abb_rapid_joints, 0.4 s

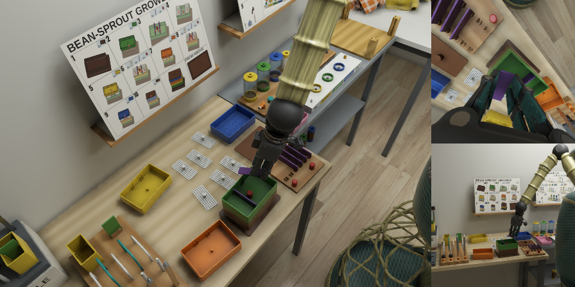R joints 141 8 32 126 -76 -27 90, 605 -12 955, 22 7 -97, 1 100 7, 26. Torso joints 641. Base. Camera 518 550 1767, 23 -59 -77, -96 -26 -8
MoveAbsJ [140.6,8.3,31.8,125.9,-76.0,-26.8,90.1], vmax, fine, tool0;
g_MoveTo 25.9;
Set_torso [641.4];
Set_base [0.0,0.0,0.0];

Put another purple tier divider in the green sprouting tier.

MoveAbsJ [142.6,6.4,26.5,129.0,-94.9,-20.7,94.2], vmax, fine, tool0;
g_MoveTo 18.0;
Set_torso [642.2];
Set_base [0.1,0.0,0.0];
